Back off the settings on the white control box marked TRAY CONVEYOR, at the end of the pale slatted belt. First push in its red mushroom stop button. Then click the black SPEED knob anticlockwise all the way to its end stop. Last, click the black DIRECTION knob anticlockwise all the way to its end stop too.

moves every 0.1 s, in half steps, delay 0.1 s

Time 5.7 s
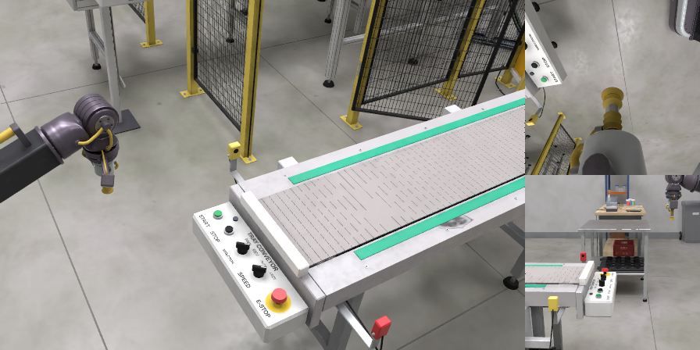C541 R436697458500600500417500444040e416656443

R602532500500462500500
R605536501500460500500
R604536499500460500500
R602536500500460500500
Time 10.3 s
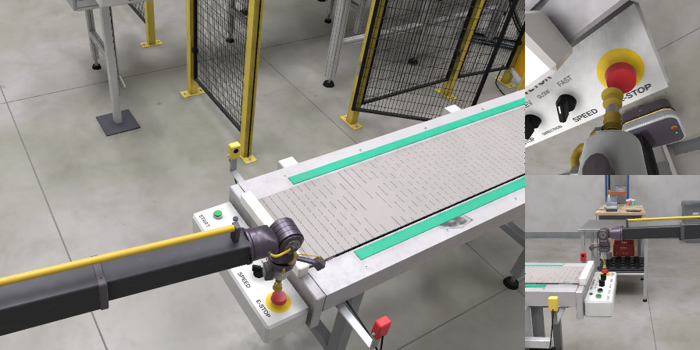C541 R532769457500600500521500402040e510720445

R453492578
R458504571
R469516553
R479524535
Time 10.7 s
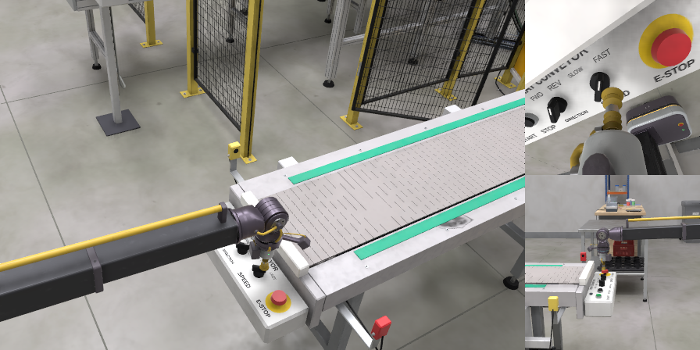C541 R524768471500600500521500402040e503718458

R490530518
R497532506
R500532500
R502528499500496500500
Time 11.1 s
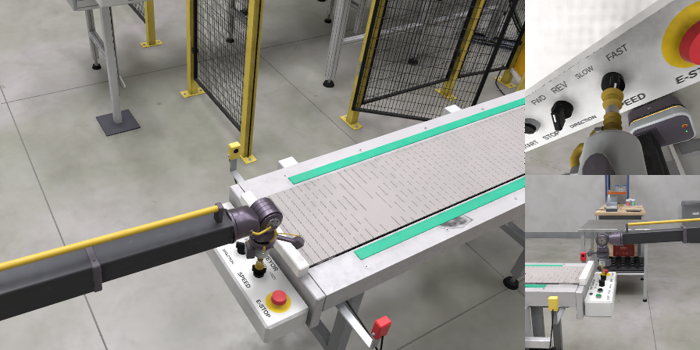C541 R522774475500600500521500402040e500723462

R502520499500476500500
R502516499500452500500
R500516500498422501500
R500516500498400501500
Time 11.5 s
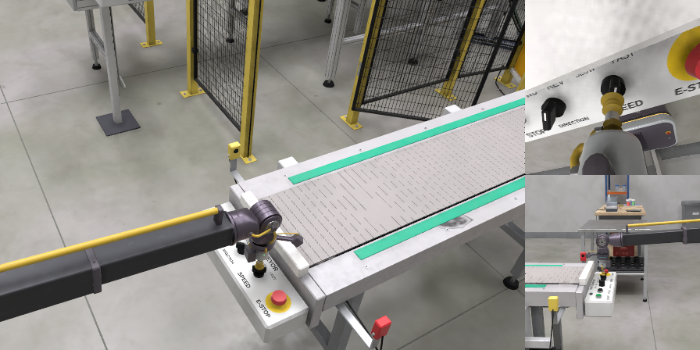C541 R522775475500600500541500409040e500725462

R500516500500388500500
R502516499500386500500
R502516499500384500500
R502516499498386501500
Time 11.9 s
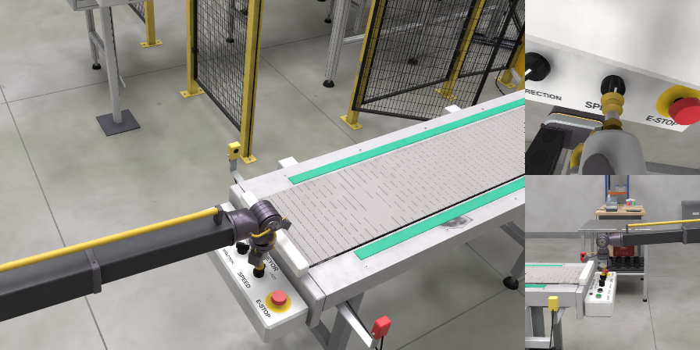C541 R522775475501600500592500462040e500725462

R502516499498402501500
R502516499498420501500
R502516499500452500500
hold
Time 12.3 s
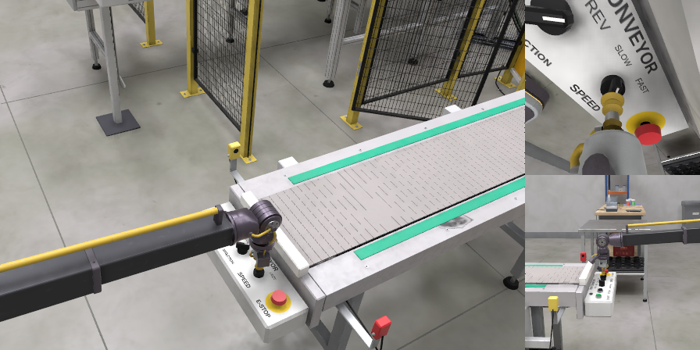C541 R522775475500600500597500525040e500725462

hold
hold
R500492500
R501472502498502501500
R496460509500522500500
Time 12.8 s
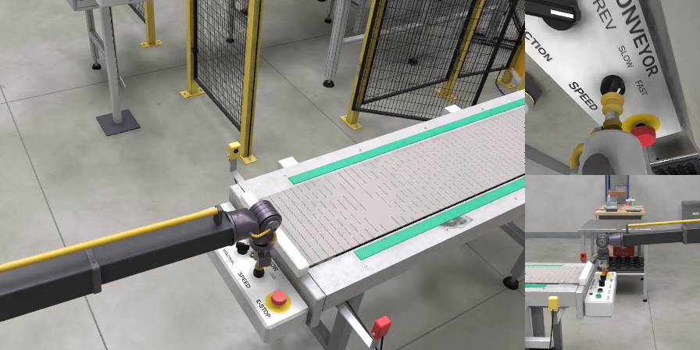C541 R522775475500600500597500526040e500725462

R488462519500548500500
R479472531500578500500
R473482541500598500500
R470490548500606500500
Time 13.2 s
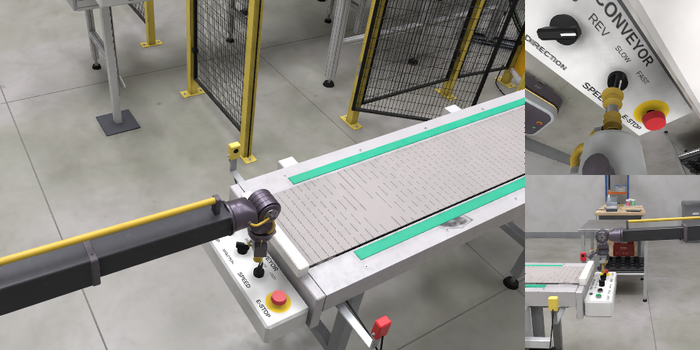C541 R520768478500600500600500497040e498718465

R471496549500606500500
R473502548500606500500
R473508546500608500500
R476514537500598500500
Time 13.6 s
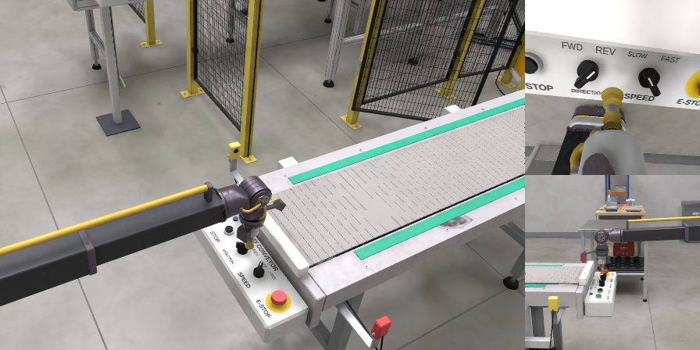C541 R514767488500600499573499431040e493718474

R482522529502580499500
R490528518502552499500
R495532507
R500534500501508502500
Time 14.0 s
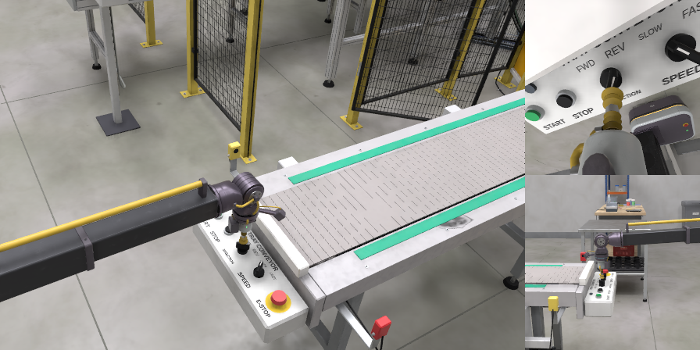C541 R510772494501600500523500403040e489723480

R499532498
R500524500500486500500
R500516500500460500500
R500516500500432500500
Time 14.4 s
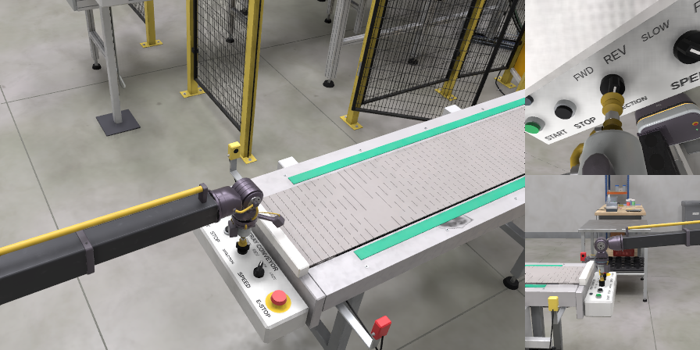C541 R510775494500600500524500403040e490725480

R500516500500406500500
R500516500498390501500
R500516500498386501500
R500516500500384500500
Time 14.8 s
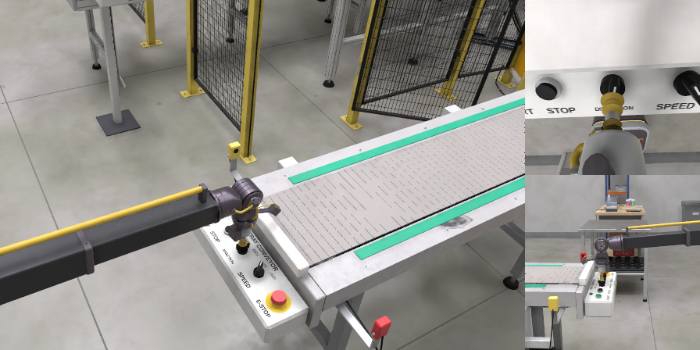C541 R510775494500600500572500431040e490725480

R500516500500384500500
R500516500500394500500
R500516500498410501500
R500516500500438500500
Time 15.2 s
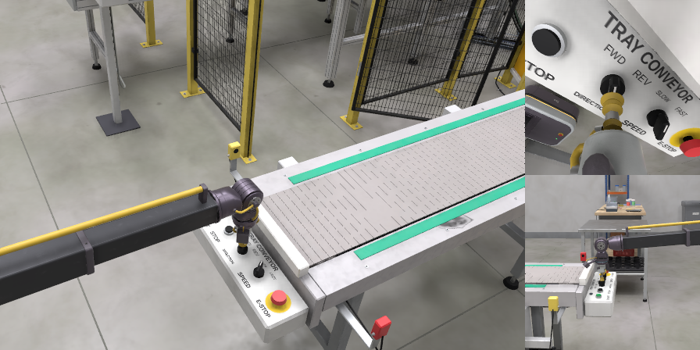C541 R510775494500600500600500500040e490725480

hold
R500516500500490500500
hold
hold
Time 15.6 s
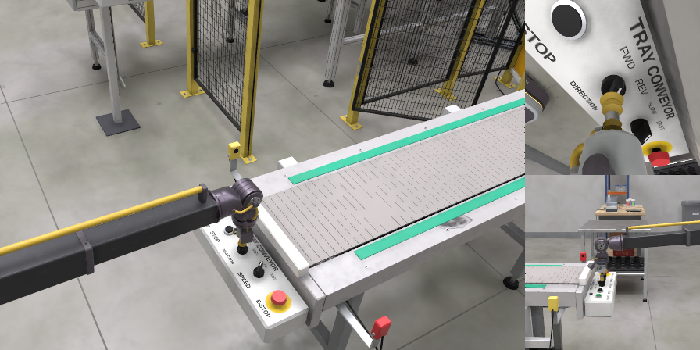C541 R510775494500600500596500527040e490725480

R500490500
R499462498
R493424488
R483398475
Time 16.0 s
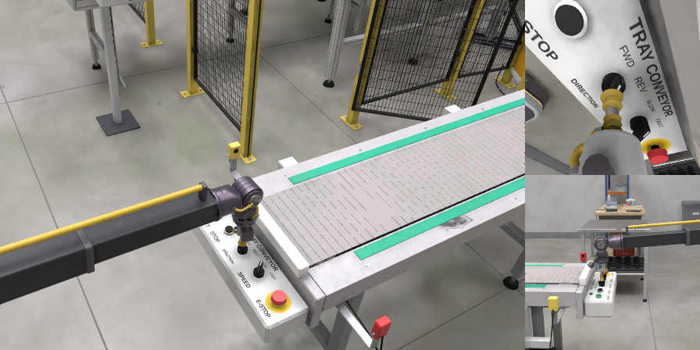C541 R510773494500600500596500527040e489722480

R471390459
R463398450
R461412449
R465432456
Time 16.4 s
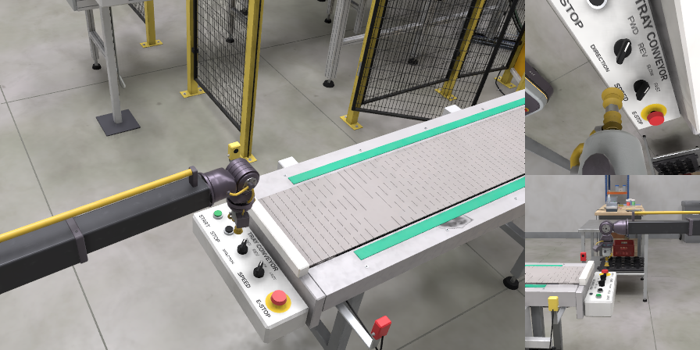C541 R505752487500600500596500527040e484704473

R477458472
hold
hold
hold
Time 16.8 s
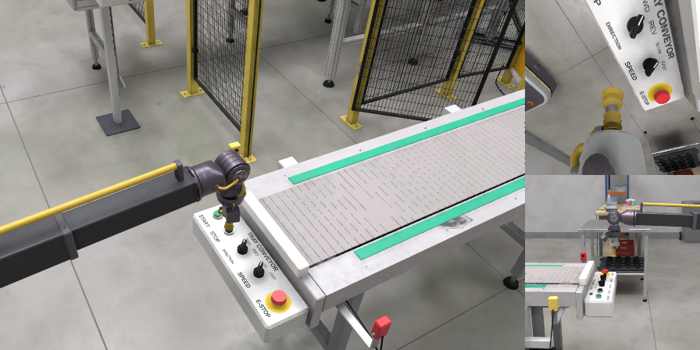C541 R500743481500600500596500527040e479696467

hold
hold
hold
hold
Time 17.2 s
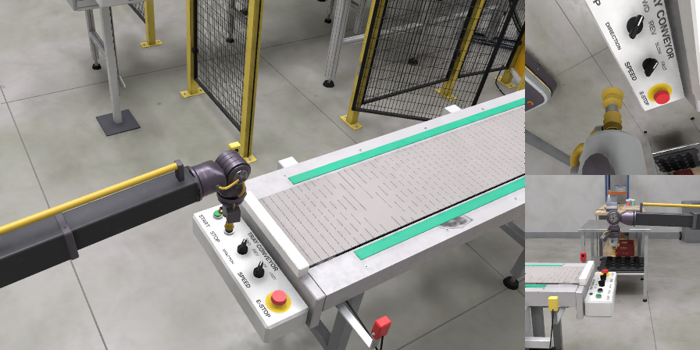C541 R501743481500600500596500527040e480696467

hold
hold
hold
hold
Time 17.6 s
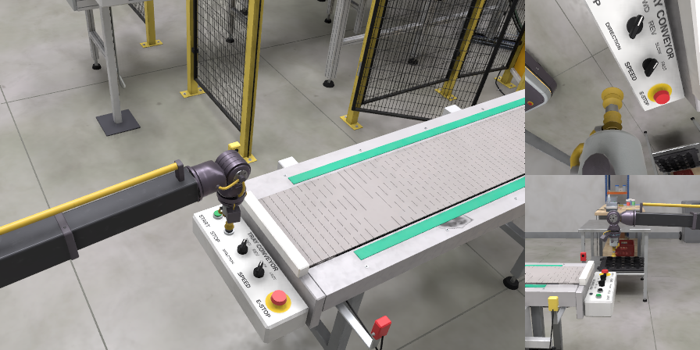C541 R501743481500600500596500527040e480696467

done
